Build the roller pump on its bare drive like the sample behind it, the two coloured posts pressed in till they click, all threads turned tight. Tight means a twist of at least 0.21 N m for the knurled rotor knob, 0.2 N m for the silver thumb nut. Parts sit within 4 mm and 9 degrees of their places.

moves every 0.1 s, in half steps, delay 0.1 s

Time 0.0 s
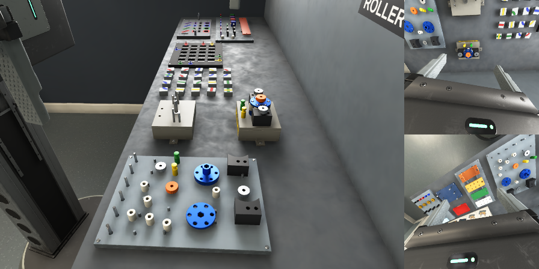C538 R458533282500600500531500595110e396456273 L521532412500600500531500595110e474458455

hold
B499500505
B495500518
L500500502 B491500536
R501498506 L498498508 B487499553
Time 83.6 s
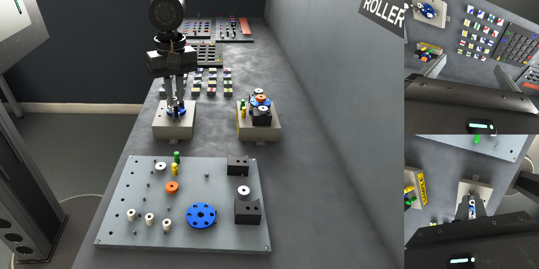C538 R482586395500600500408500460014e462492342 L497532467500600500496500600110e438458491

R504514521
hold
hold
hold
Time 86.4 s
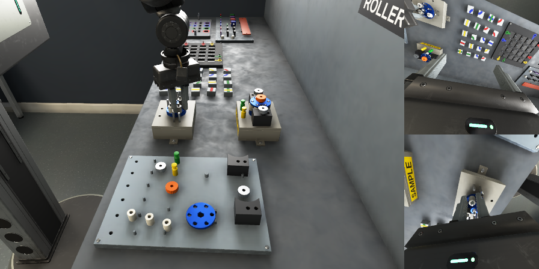C538 R483597401500600500411500455020e464500350 L497532467500600500496500600110e438458491

R500480500
R500458500
R498430491
R492422476
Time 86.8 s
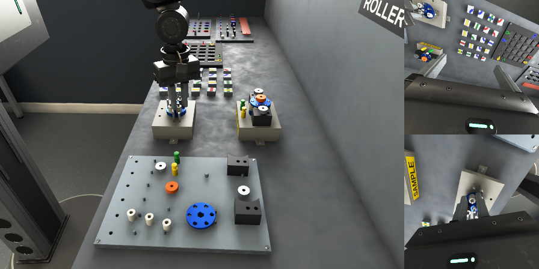C538 R483594401500600500411500454020e463497349 L497532467500600500496500600110e438458491

R485438442
R475468410500500500505e489464408
R470492390
R469498384
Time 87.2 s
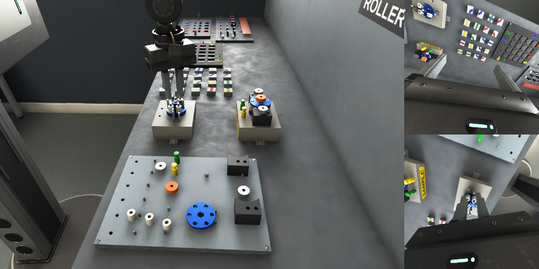C538 R481582394500600500411500455020e461488338 L496532467500600500496500600110e438458491

R467504384
R467506386
R469512388e469502396
R469516388e464504399
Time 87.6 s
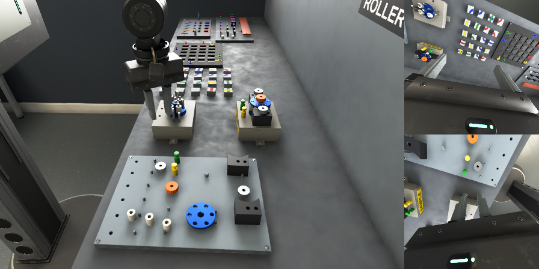C538 R474583369500600500411500455025e458487316 L497532467500600500496500600110e438458491

R469522388e460512401
R468530390e458522402
R471538395e457530408
R473548399e457536416
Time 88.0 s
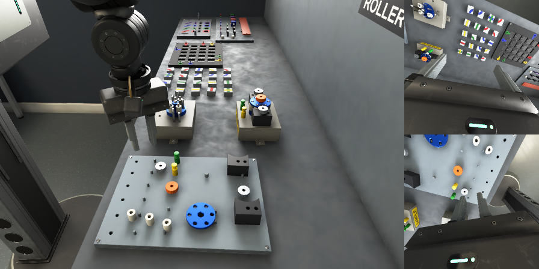C538 R468587347500600500411500455025e450489296 L497532467500600500496500600110e438458491

R476558412500498500500e461546427
R480566427e466566434
R485562450e479564459
R493550474
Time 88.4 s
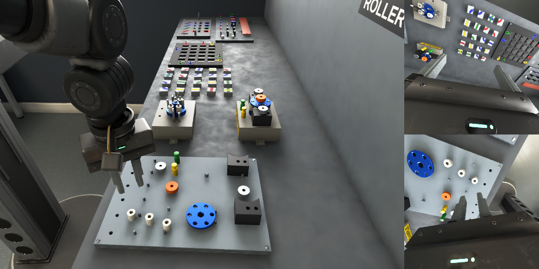C538 R463598329500600501411500454025e442499280 L496532467500600500496500600110e438458491

R498528491
hold
hold
R500498502
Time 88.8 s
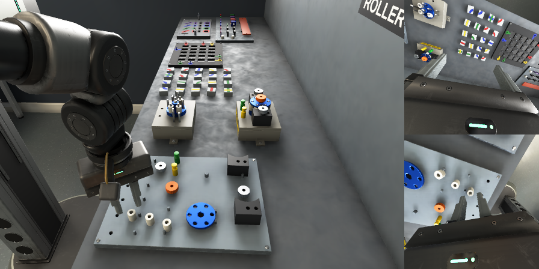C538 R463605326500600500411500454025e441505277 L497532467500600500496500600110e438458491

hold
R502502500
R502504500
R502512502
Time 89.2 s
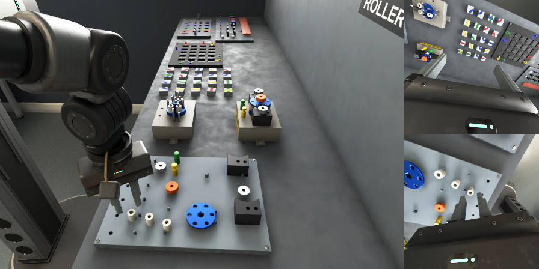C538 R462604326500600500411500454025e441505278 L497532467500600500496500600110e438458491

R500522502
R500524500
hold
R500504500
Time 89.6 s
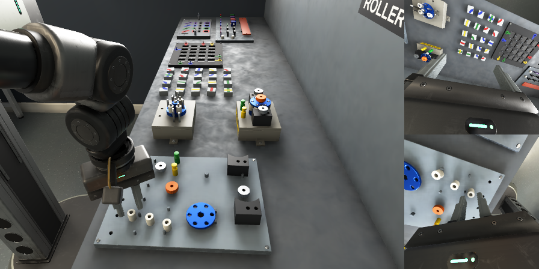C538 R463608326500600500411500454025e442507278 L497532467500600500496500600110e438458491

hold
R498500502500500500475
hold
R500500500
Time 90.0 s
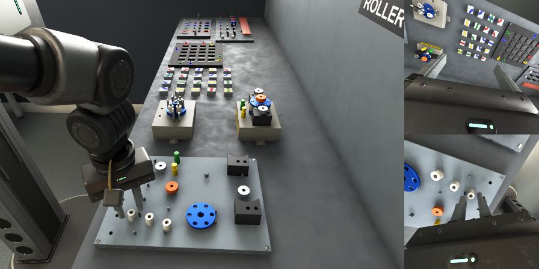C538 R463608326500600500411500454025e442508278 L496532467500600500496500600110e438458491

hold
hold
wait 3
R500480500
R501458506
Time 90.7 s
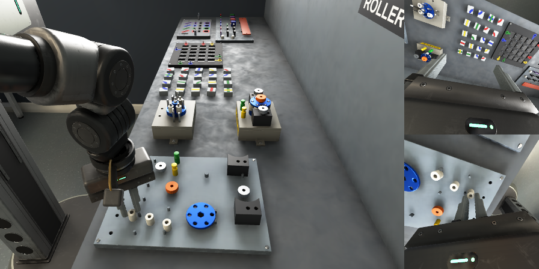C538 R463608326500600500411500454015e442508278 L497532467500600500496500600110e438458491

R505434527
R508424553
R513426580
R516438599e547448582
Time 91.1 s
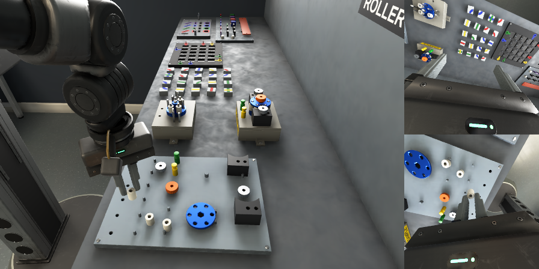C538 R464596333501600501411501454015e443501281 L496532467500600500496500600110e438458491

R516454609
R516462615
R518472618
R518478618
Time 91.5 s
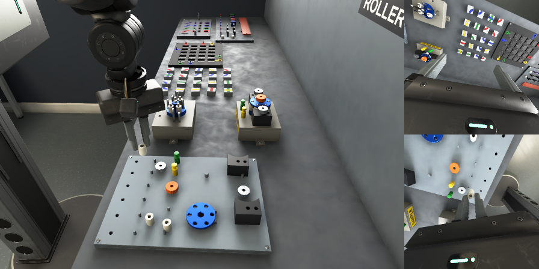C538 R467587354500600500411500454015e452493298 L497532467500600500496500600110e438458491

R518486620e536488611
R518490620e529490614
R519496622
R519498624
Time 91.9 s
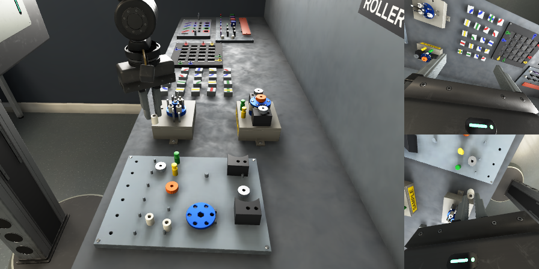C538 R470584377500600500411500454015e459490320 L497532467500600500496500600110e438458491

R518500620
R518500620
R517504613
R514510605e493512609
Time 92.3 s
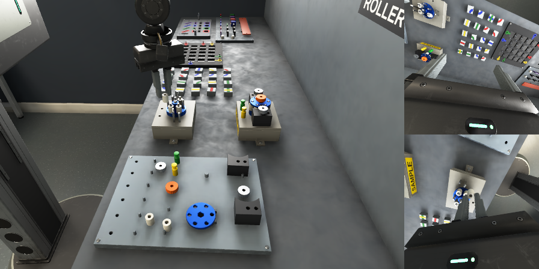C538 R474584401500600500411500454015e462492343 L497532467500600500496500600110e438458491

R512520576
R508526544
R503520517
hold
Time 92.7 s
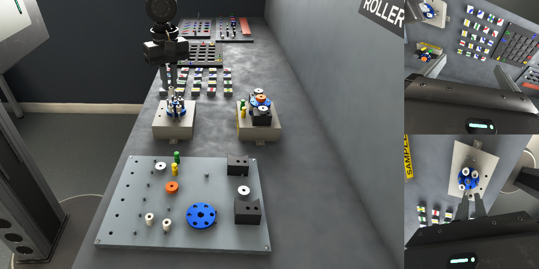C538 R476588415500600500411500454015e461495359 L496532467500600500496500600110e438458491

hold
hold
hold
R500502500
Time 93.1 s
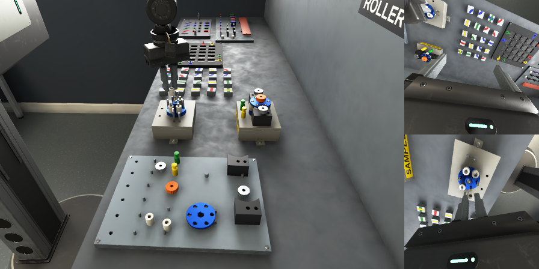C538 R476588415500600500411500454015e461496360 L497532467500600500496500600110e438458491

R500508500
R500522500
R498534500
R500540500
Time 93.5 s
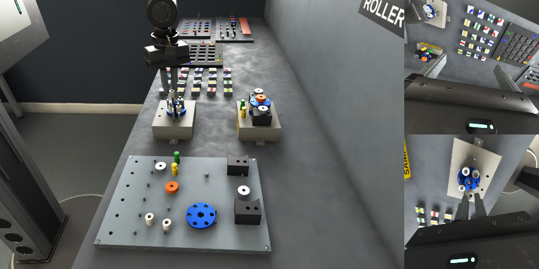C538 R476591415500600500411500454015e462497360 L497532467500600500496500600110e438458491

R500538500
R500524500
hold
hold
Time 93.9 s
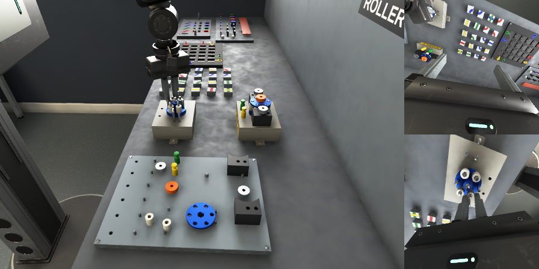C538 R476597415500600500411500454015e462502361 L497532467500600500496500600110e438458491

hold
hold
hold
hold
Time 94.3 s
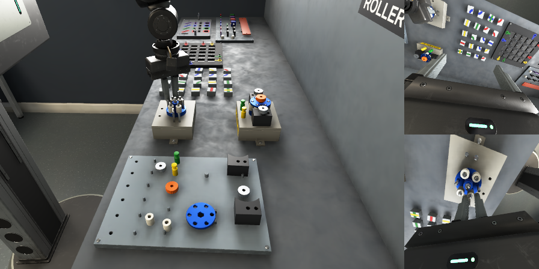C538 R476597415500600500411500454015e462502360 L497532467500600500496500600110e438458491

R500502500500500500510
R500502500500500500505
hold
hold
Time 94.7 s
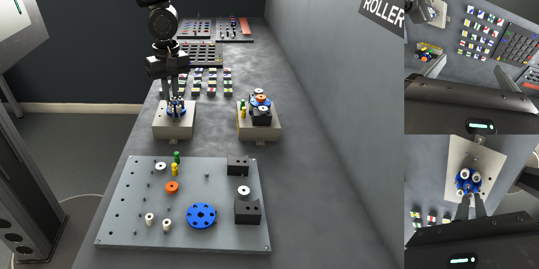C538 R476597415500600500411500454015e462502361 L496532467500600500496500600110e438458491

hold
hold
hold
hold
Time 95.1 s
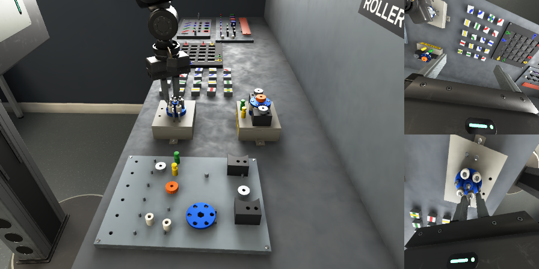C538 R476597415500600500411500454020e462502361 L497532467500600500496500600110e438458491

hold
hold
hold
R500482500
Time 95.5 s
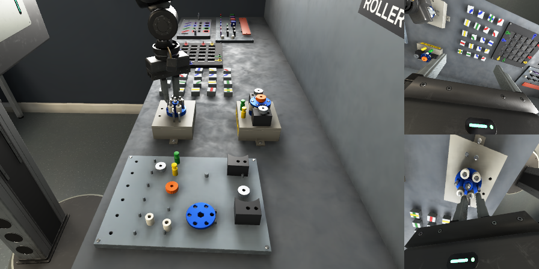C538 R476597415500600500411500454020e462502361 L497532467500600500496500600110e438458491

R500460500
R500430500
R499414494
R497426461500496500500e492438458
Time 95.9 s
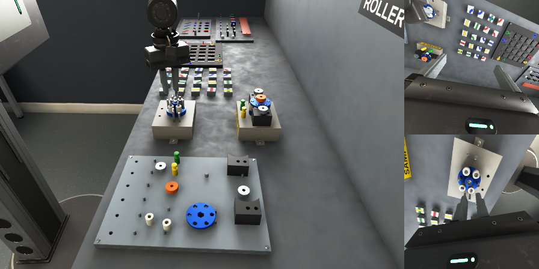C538 R476588415500600500411500454020e462498360 L497532467500600500496500600110e438458491

R497450422500492502500
R498478394500488502500
R498492384500486500506
R498500384500484500500
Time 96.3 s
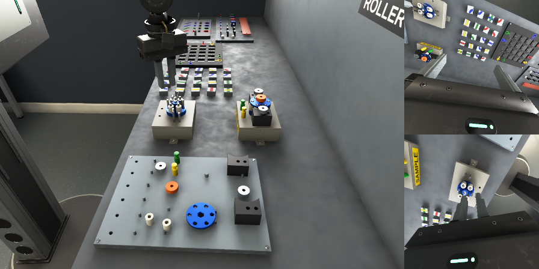C538 R475579400500600500414500449020e461488347 L496532467500600500496500600110e438458491

R498500384498484500500
R498502385498484502500
R498504385500484500500e477492398
R496508383500482500500
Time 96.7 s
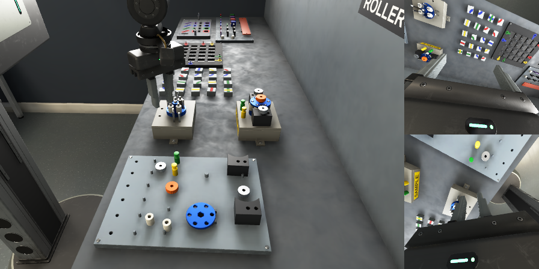C538 R475580377500600500420500440026e460487325 L497532467500600500496500600110e438458491

R498510385500482500500
R498516385500482502500
R497522387500482502500
R497528387498484500500
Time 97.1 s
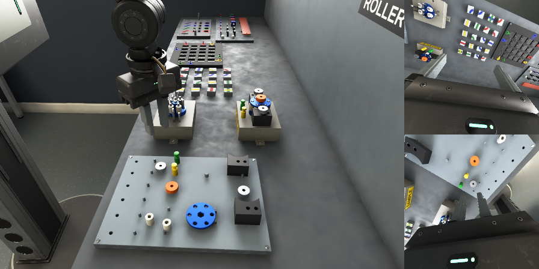C538 R475582358500600501427500432026e454488305 L497532467500600500496500600110e437458491

R499534392498484500500e462520421
R498544394500484500500e463522430
R499552400500484500500e464534432
R497562412500484500500
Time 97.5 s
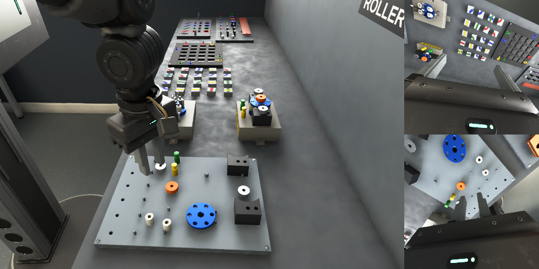C538 R475590334500600501437500423026e447492289 L497532467500600500496500600110e438458491

R497568430498486500500e479560453
R499562455498486500500e489556471
R500550478500488498500e496540487
R501526494e500516498
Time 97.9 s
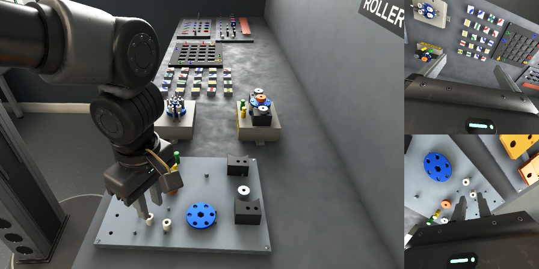C538 R474602321499600500445500417026e442502279 L497532467500600500496500600110e438458491

R500510500e502508502
Re500504500
R498500500500500500500
hold
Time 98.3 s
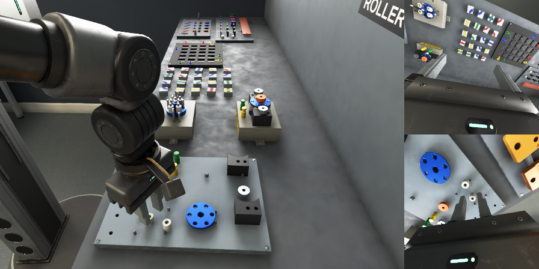C538 R475604321500600500446500416026e442505279 L497532467500600500496500600110e437458491

R500500500
R502504500
R502512500
R500518500
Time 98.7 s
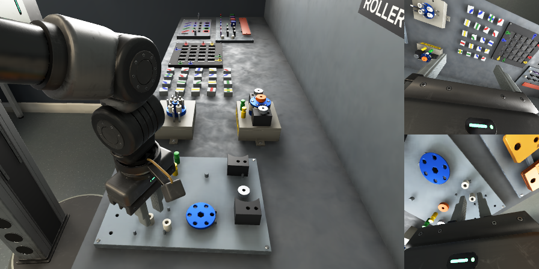C538 R475605321500600500446500416026e442505279 L497532467500600500496500600110e438458491

R500522500
R500518500
hold
hold
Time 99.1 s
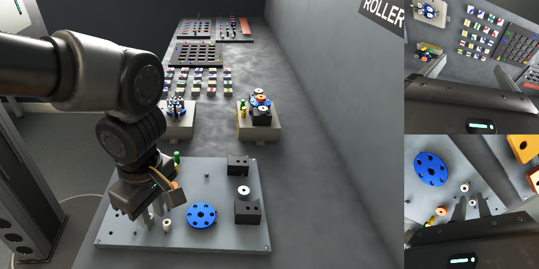C538 R475609321500600500446500416026e443507279 L497532467500600500496500600110e438458491

hold
R498500500500500500474
hold
hold
hold
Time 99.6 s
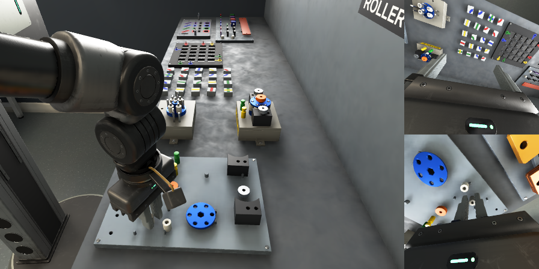C538 R475609321500600500446500416015e443508279 L497532467500600500496500600110e438458491

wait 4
R500480502500496500500
R500460508500490500500
R506438530500486500500
R508428554500486500500
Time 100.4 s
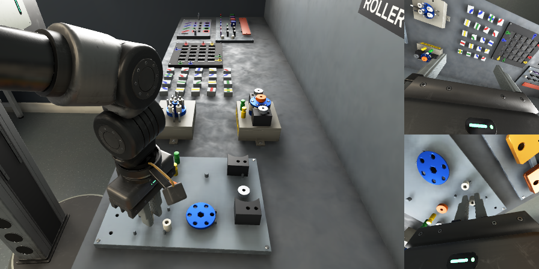C538 R475605321500600500449501414015e442506279 L497532467500600500496500600110e438458491

R513430582500486500500
R514442598498484502500e543452573
R514456607498484502500
R518464609500484500500
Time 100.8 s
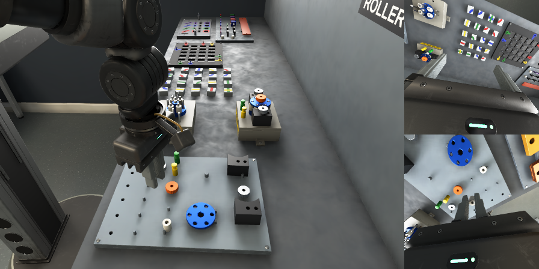C538 R477593335500600500458500409015e448497288 L496532467500600500496500600110e438458491

R515474611502484500500
R517480613502482500500
R516488615500482500500
R516492617500482500500e532492606
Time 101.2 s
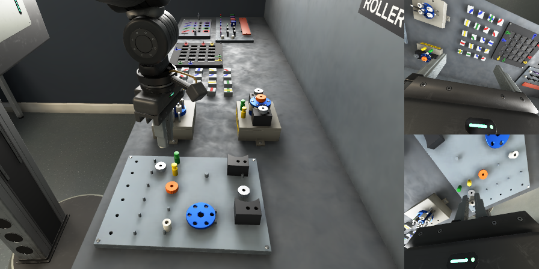C538 R480587356500600500468500405015e456493306 L497532467500600500496500600110e438458491

R516496617500482500500e526494607
R518498618500482498500e522500610
R517500613500484498500e516504609
R517500613502484498500e509506610
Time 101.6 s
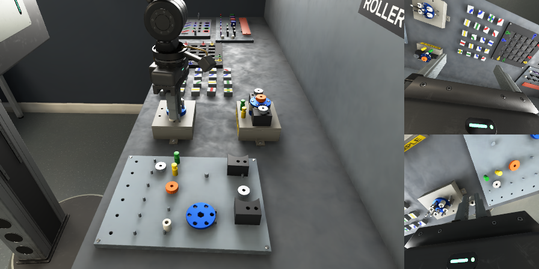C538 R483586380500600499480499402015e462492328 L497532467500600500496500600110e438458491

R515502611502486500500e503508611
R513506602500486500500
R512512576500486498500
R509516551500488498500
